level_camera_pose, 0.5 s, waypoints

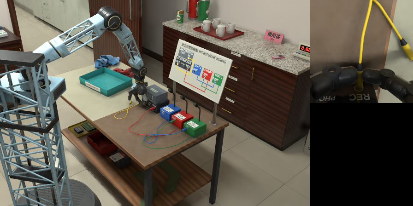R -102 1242 2126, 1 99 12, -62 -9 78, 4, tips 0 -17 157, 30 95 176, 0 10 160, -30 95 176. Base. Camera 1280, 0 51 86, 100 0 0
R475811782501599512438491578004t500500500i500500500m500500500r500500500 B500500500

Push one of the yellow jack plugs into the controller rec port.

R474811781502599513437491577013t500494500i500501500m500506500r500502499
